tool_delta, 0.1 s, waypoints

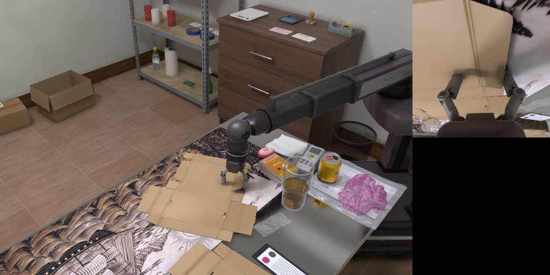R 88 836 916, -5 99 -15, 95 -1 -31, 61. Camera 844, 0 58 82, 100 0 0

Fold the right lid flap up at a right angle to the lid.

R502497500494496502491
